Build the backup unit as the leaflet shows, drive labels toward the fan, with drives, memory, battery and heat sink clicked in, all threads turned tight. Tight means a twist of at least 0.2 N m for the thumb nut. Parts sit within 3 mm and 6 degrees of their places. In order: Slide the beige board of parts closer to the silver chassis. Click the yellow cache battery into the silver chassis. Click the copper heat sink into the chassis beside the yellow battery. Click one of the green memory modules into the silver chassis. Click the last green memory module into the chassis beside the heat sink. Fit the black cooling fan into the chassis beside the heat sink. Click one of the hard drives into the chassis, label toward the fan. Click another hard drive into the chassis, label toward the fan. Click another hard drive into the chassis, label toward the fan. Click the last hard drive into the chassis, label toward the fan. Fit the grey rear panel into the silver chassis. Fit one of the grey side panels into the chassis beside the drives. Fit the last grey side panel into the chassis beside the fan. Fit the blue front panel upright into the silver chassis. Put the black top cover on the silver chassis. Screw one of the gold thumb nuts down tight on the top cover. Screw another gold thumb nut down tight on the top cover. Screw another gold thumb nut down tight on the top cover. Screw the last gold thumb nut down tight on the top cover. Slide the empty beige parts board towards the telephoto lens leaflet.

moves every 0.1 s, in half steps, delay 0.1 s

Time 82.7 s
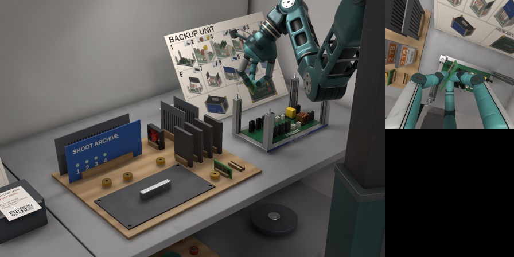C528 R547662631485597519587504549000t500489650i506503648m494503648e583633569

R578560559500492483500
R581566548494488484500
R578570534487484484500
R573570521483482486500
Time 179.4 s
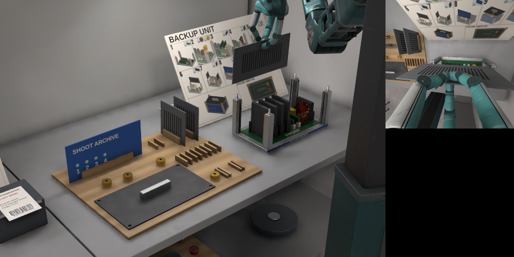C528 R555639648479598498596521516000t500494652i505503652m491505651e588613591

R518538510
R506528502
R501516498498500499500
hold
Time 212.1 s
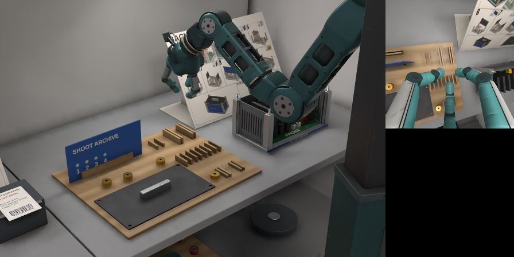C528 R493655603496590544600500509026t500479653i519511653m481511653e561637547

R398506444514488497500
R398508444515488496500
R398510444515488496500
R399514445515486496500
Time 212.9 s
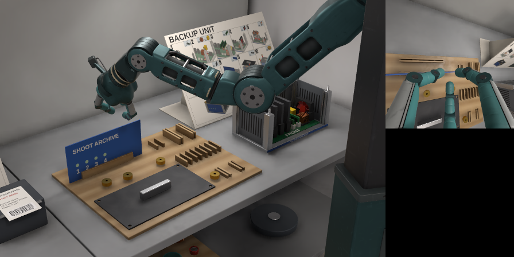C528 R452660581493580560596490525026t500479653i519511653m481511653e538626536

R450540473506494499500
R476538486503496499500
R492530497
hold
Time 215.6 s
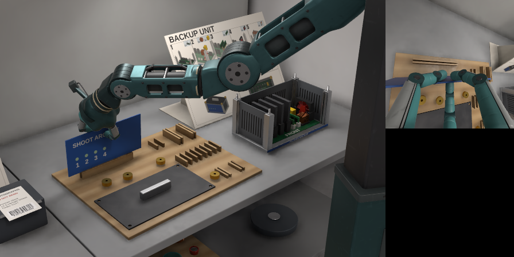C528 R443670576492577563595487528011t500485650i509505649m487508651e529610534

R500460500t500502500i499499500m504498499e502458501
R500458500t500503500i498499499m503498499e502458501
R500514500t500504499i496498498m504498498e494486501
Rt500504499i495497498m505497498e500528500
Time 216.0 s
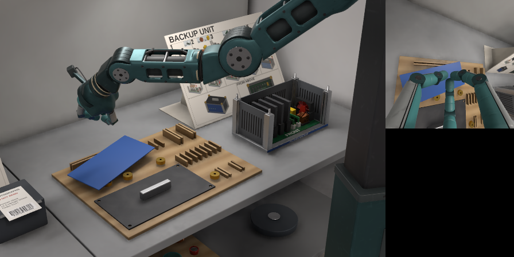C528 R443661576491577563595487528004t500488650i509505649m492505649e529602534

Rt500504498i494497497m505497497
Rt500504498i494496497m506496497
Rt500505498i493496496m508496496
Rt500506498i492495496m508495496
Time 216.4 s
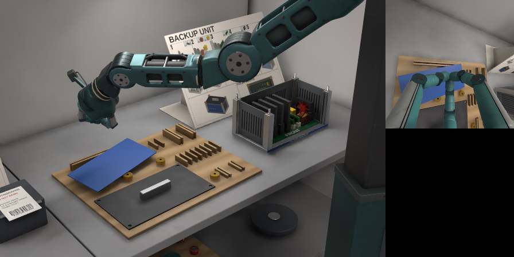C528 R443664576491577563595487528000t500491649i507504648m494504648e529605534

Rt500496503i505503504m496503504
Rt500499503i503502504m498501504
Ri502501503
Rt500503501i498499501m502499501
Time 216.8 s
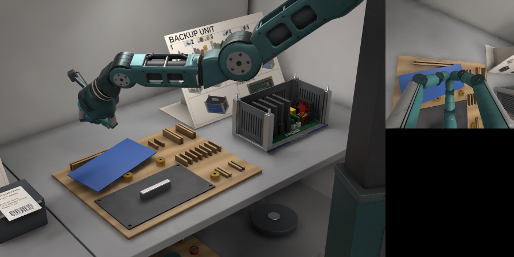C528 R443664576491577563595487528005t500489652i510506652m491505652e529605534

Rt500504500i496498500m504497500
Rt500496500i502501500m497502500
R508498498499502504500t500490500i508505500m491505500
R516498499498502511500t500485500i513507500m486508499
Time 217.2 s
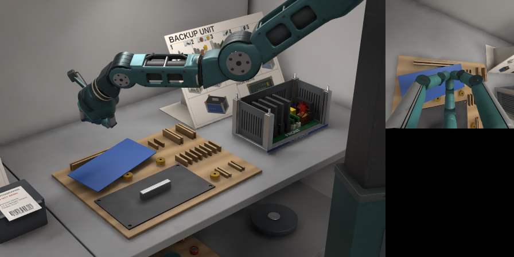C528 R443664576491577563595488528004t500489652i509505652m492505653e530606534

R530502499496504517500t500483500i516509500m484509500
R540504498496506524500t500486500i513507500m487508500
R552508495494508530500
R557508495492508533500
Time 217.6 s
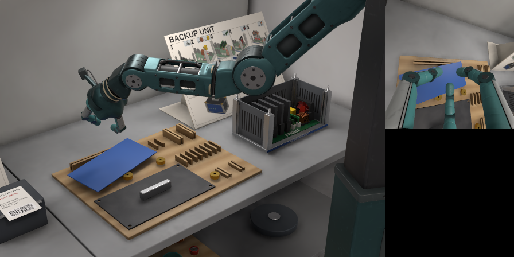C528 R448665576485577562597499526038t500472653i523513652m477513652e539615533

R557510495492508533500
R553512497492508529500
R544514496493508524500
R536514498494506520500
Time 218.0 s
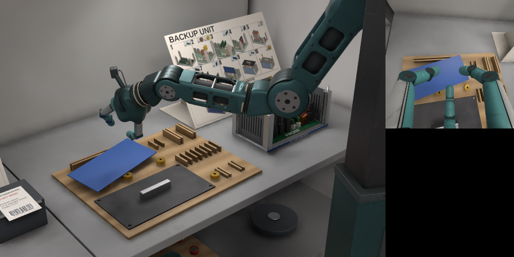C528 R459667574471576558596522520046t500468653i527516652m473516653e557627531

R526516498497504515500
R516516499499502509500
R506510499
R502504501499500502500
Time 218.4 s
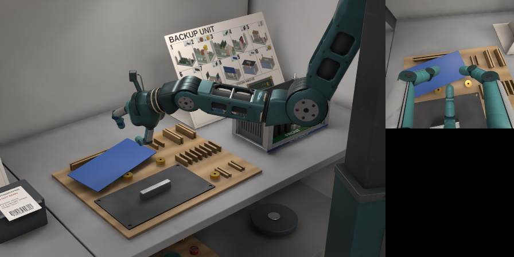C528 R464670574464574557593533516046t500468653i527516652m473516653e566630529

hold
hold
hold
R501508498e500512500
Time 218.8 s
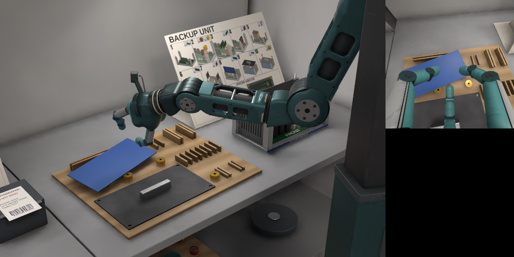C528 R464670574463574556593534516046t500468653i527516652m473516653e566630529

R500524500e500526500
R500542500e500540500
R500552500e497544501
R500556500e498544499
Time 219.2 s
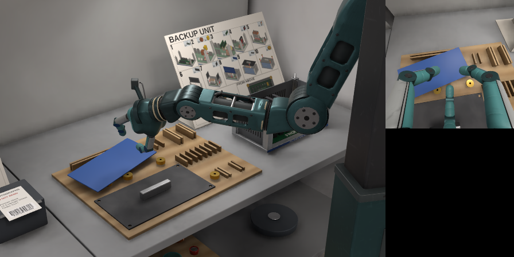C528 R464676574463574556593534516046t500468653i527516652m473516653e566635529

R500546500e498542499
R500540500e500542500
R500540500e500542500
R500542500e500542500
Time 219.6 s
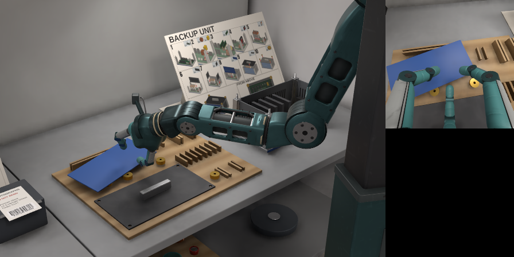C528 R464686574463574556593534516046t500468653i527516652m473516653e566644529

R500536500e500542500
R500522500e500538500
hold
hold
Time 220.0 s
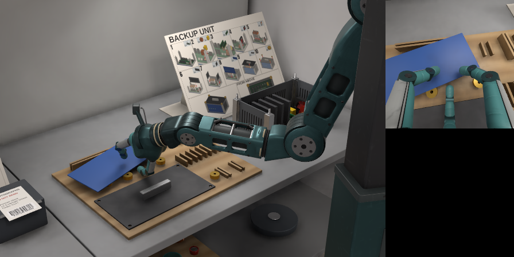C528 R464692574463574556593534516046t500468653i527516652m473516653e566653529

hold
hold
hold
R496504502
R493508503
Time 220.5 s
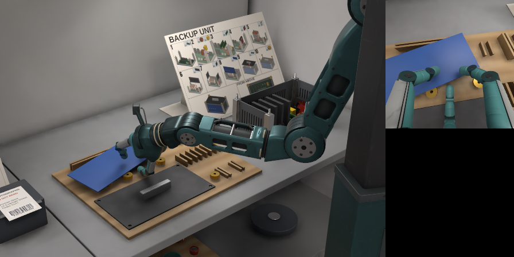C528 R464692574463574556593534516046t500468653i527516652m473516653e566653529

R491508506
R490504508
R487500508
R487500508
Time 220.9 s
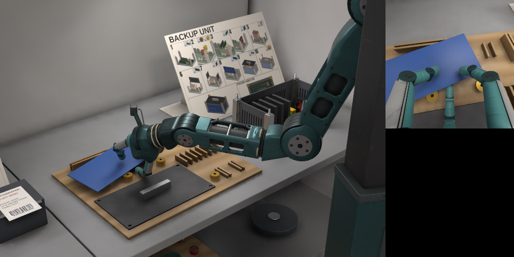C528 R462693575463574556593534516046t500468653i527516652m473516653e563652530

R487500508
R488500506
R492500504
hold
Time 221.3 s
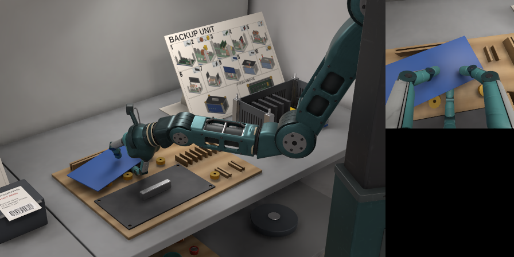C528 R460693577463574556593534516047t500468653i527516652m473516653e561651531

hold
hold
R495500504
R489500505
R487498508
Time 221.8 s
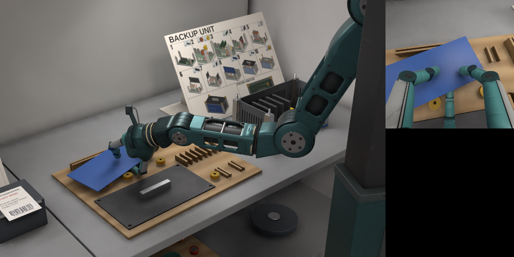C528 R459693577463574556593534516047t500468653i527516652m473516653e561650531

R487498508
hold
hold
hold
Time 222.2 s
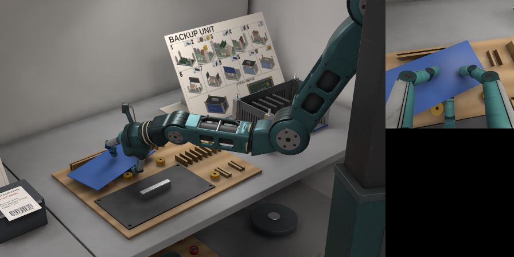C528 R457693578463574556593534516047t500468653i527516652m473516653e558649532

R502502497t500503500i498499500m503498500
R503502495t500503499i497498499m504498499
R506502495t500507498i491495497m509495497
R507500493t500509497i489494496m511494496
R507502493t500511496i487492494m514492494
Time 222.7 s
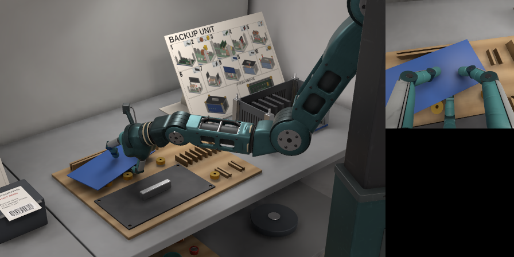C528 R458693577463574556593534516035t500473651i522513651m478513651e559650531

R505500493t500507498i492496497m508495497
R505500493t500505499i494496498m507496497
R505502493t500503499i495497498m508496496
Rt500505499i492496498m511494496
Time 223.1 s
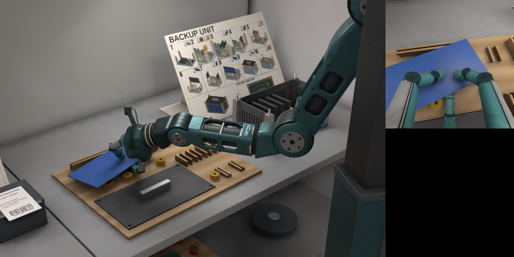C528 R459694576463574556593534516018t500483649i514508648m484509649e560650531

R501500498t500505499m511494495
Ri493496498m511493495
Rt500503499i492496497m513493494
Rt500503499
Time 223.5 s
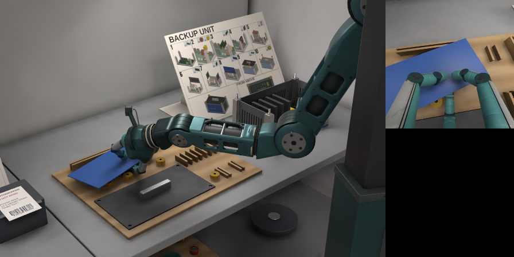C528 R459694576463574556593534516011t500489647i510506647m484509651e561651531

Ri493496497m514492493
Rt500502500
Ri493496498
hold
Rt500501500
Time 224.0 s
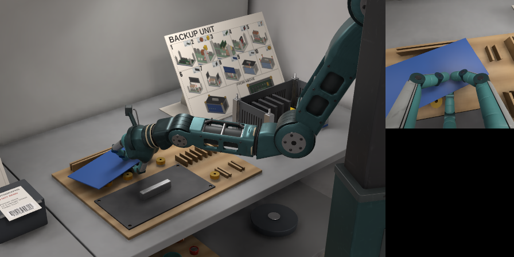C528 R459694576463574557593534516009t500491647i509505647m484509651e561651531

hold
R500502500
Ri492496496m516491491
R500498500501500498500t500502499i491495495m517490490
R498492499506500499500
R499488497508498498500
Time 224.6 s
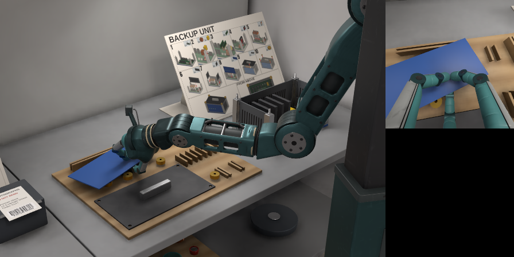C528 R459693576464574557593533516008t500492647i509505647m484509651e561651530

R498488499508498498500t500503499i490495495m518490490
R500490500508498498500
R498488499508498498500
R498488499509498497500
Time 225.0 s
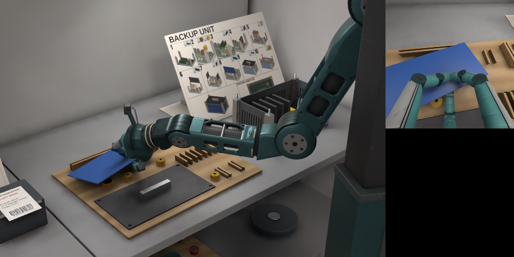C528 R459691576463569562593531520004t500493647i507504647m486508651e561651530

R497488501508498498500
R497488501508496498500t500503499i490494495m516491491
R497488501508496498500m516491491
Rt500504499
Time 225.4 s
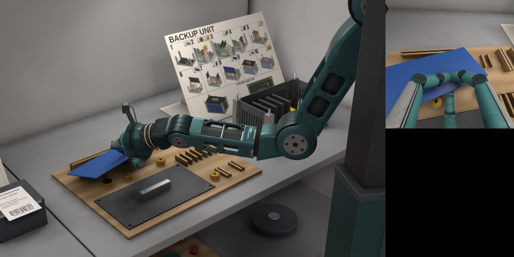C528 R459688576463566565593529523003t500493647i507504647m488507650e561651529

Rm516491491
Rt500505498i489494494
hold
Rt500506497i487493492m518490489
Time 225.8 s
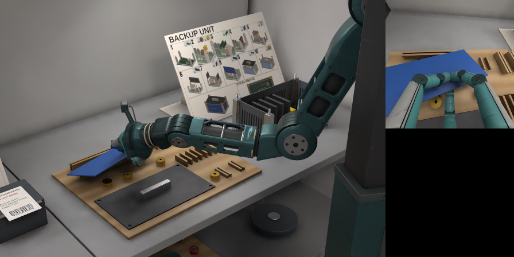C528 R458687576463565566593528525002t500494648i507504648m488507651e561651529

R499496502503500499500t500514491i478487483m528484479
R499492502506498499500t500517488i474485478m531482474
R497490501508496498500t500517488i473485477m532482473
R497490501508496498500
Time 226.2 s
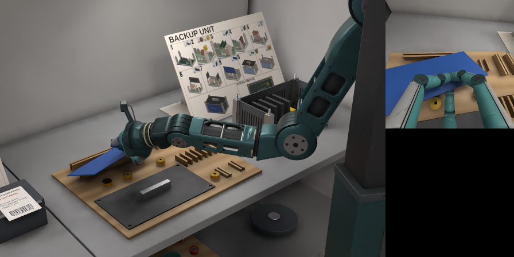C528 R458686576462563568593527527000t500495647i507504648m489506650e561651529

R496490502507496497500m531482474
R496490502506494499500
R496490502507494500500
R496492502507494500500
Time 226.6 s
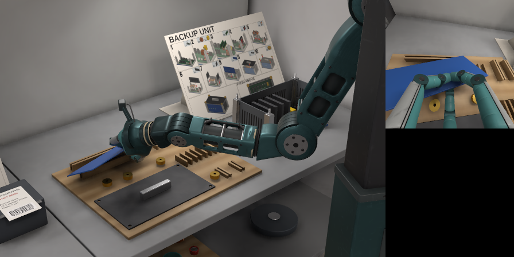C528 R457684576460559570592524532000t500495647i507504648m490506650e561651529

R493490503508496498500
R495488504507496500500
R496490502504496501500
R499496502
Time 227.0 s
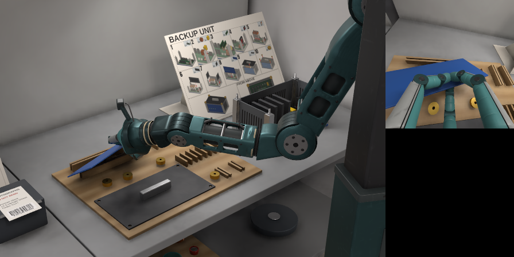C528 R456682577458555572591522536000t500495647i506504648m491505650e561651529

hold
hold
R498494503496500495500
R495486504494500488500
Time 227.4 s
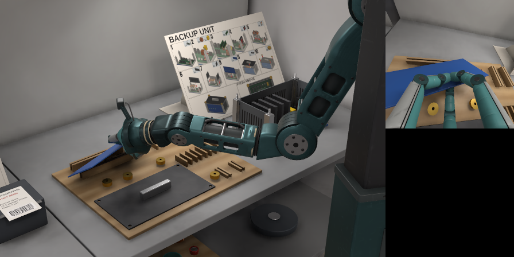C528 R456682577459557571591521536000t500495647i506504648m491505650e561651529

R489478505491502484500
R489478505488502482500
R488476506486500481500
R487476508486500481500
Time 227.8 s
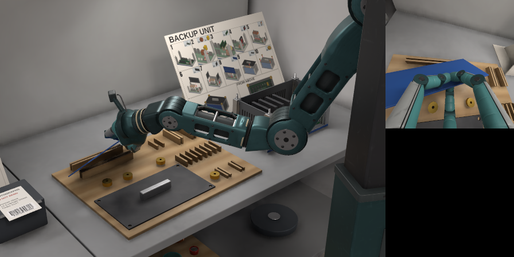C528 R454678578466566567593513534000t500495647i506504648m491505650e554648531

R487478508488500482500
R491484506490502486500
R496490502494500491500
hold
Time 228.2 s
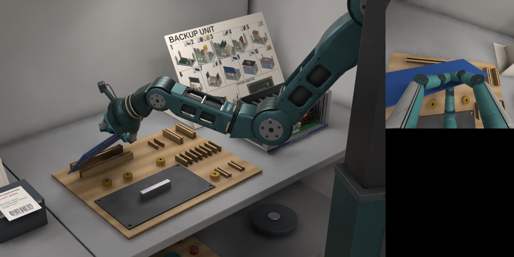C528 R452675579474573563594506533000t500495647i506504648m491505650e548644533

R500498500
hold
hold
R500494500e501494498
R500480500e501480498
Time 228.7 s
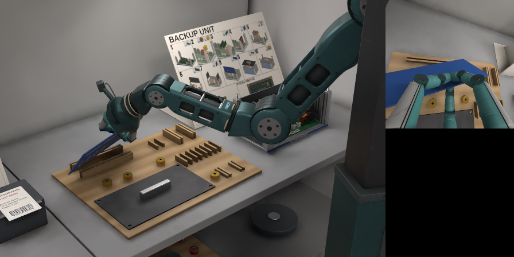C528 R452674579474574562594505534000t500495647i506504648m491505650e547643534

R500464500e501466498
R501452498e500458500
R501444498e498456499
R500448500e500456500
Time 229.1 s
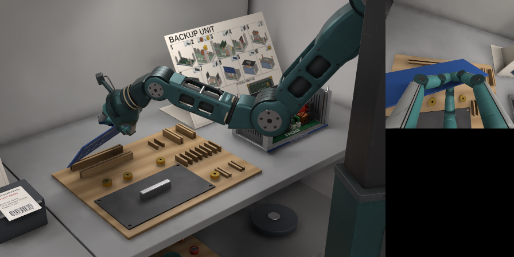C528 R452668579474574562594505534000t500495647i506504648m491505650e547638534

R500454500e500456500
R500458500e501456498
R500456500e501456498
R500456500e500456500
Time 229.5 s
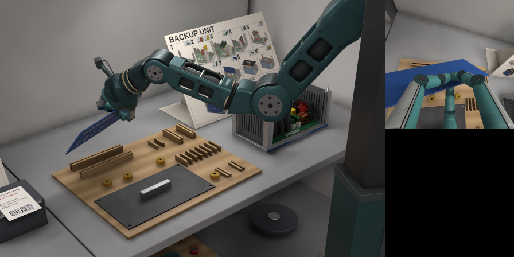C528 R452658579474574562594505534000t500495647i506504648m491505650e547628534

R500456500e500458500
R500458500e501458498
R500458500e501458498
R500456500e501458498
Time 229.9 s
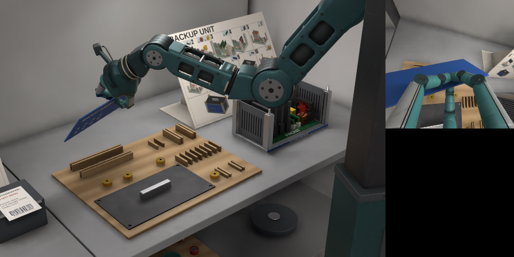C528 R452649579474574562594505534000t500495647i506504648m491505650e547620534

R503456499e501458498
R503460499e503458499
R500472500e503460499
R500486500e501476498
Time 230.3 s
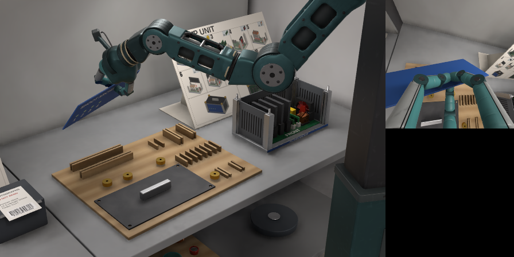C528 R452641579474574562594505534000t500495647i506504648m491505650e547611534

hold
hold
hold
hold
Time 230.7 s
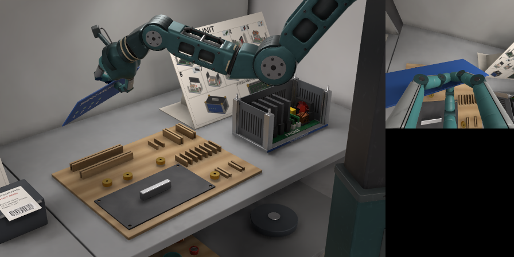C528 R452639579474574562594505533000t500495647i506504648m491505650e547608534

R512488504
R526480508498502499500
R551476521493504495500
R572476530490506493500
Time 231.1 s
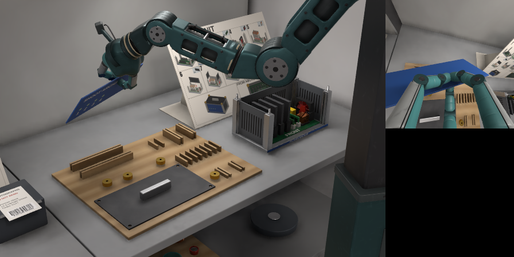C528 R456637580475574562594505533000t500495647i506504648m491505650e549609534

R592480536488506492500
R602482539488506489500
R608486540488508489500
R608488540486508488500
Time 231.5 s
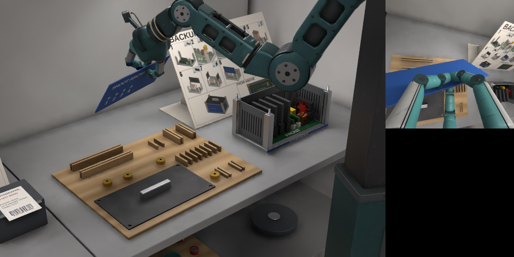C528 R474633588482580556596502529000t500495647i506504648m491505650e557613537

R608490540487508486500
R607490542487508486500
R607494542489508488500
R607496542489508488500
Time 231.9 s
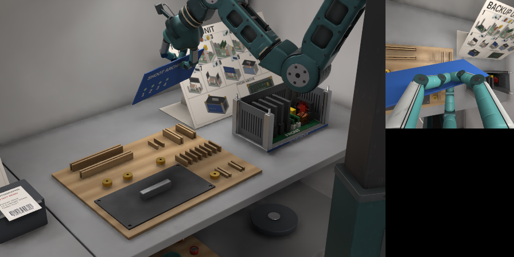C528 R496631596491586550597496524000t500495647i506504648m491505650e565615540

R609498543487508486500i474485478
R609498543487508486500
R608500540487508486500
R608500540489508488500
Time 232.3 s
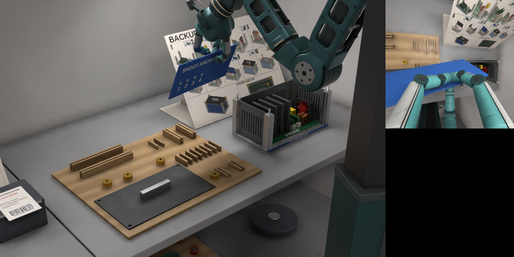C528 R519631604500590543597490520000t500495647i506504648m491505650e571616544

R607502542489508488500
R607504542489508488500
R605506541487508486500
R604508543489510488500
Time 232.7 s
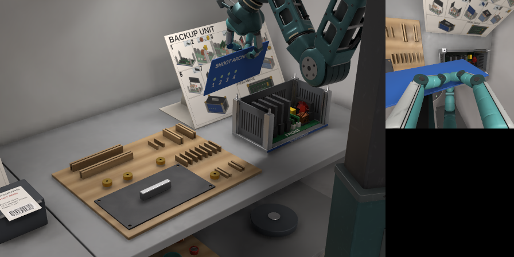C528 R541632612510593536597484516000t500495647i506504648m491505650e577616549

R601508550492510490500
R598508555498512492500
R598514555498512492500
R596520551497510491500
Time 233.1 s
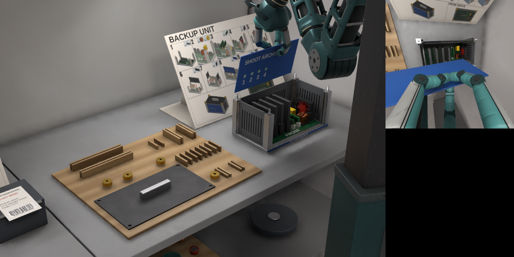C528 R561634623518593531597478509000t500495647i506504648m491505650e582615555

R591530541494508488500
R581538527492504487500
R562544509489502488500
R541544494488500492500
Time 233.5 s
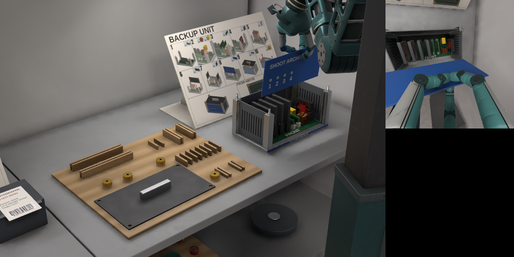C528 R580641630527593525595471507000t500495647i506504648m491505650e587613559

R521538490492498494500
R507528493
R501516496498500499500
hold
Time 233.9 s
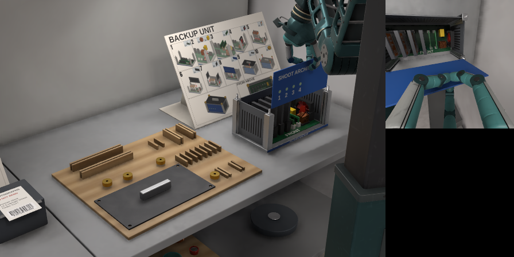C528 R584648629530593520594468509000t500495647i506504648m491505650e589614558

hold
hold
R502498501499498502500
R501500503498498503500
R501500503497498505500
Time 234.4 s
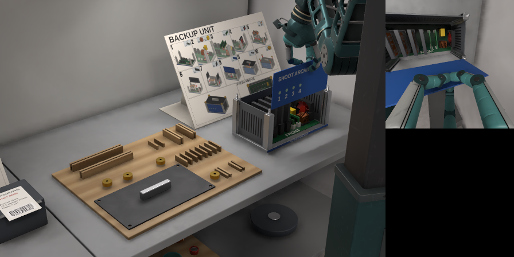C528 R584648629529594520594468510000t500495647i506504648m491505650e589614558

R501502503495500504500
R503504502495500504500
R504508501494502505500
R503510499
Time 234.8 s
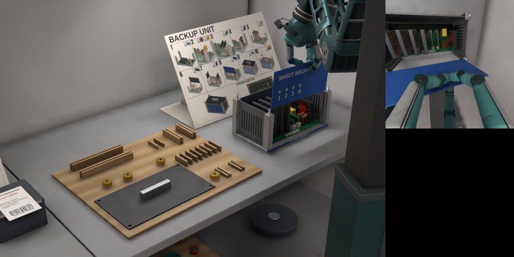C528 R584649629526595516595472511000t500495647i506504648m491505650e590613560

R503510499498502503500
R503510502
R505508503500498500500
R502506504501498498500
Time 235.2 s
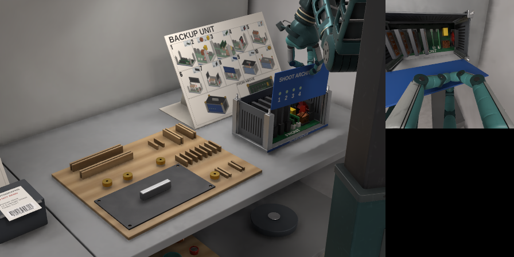C528 R585651629525596515596474510000t500495647i506504648m491505650e590613560

R500506500504498498500
R498506496505498496500
R497506493503498495500
R498506496503500495500
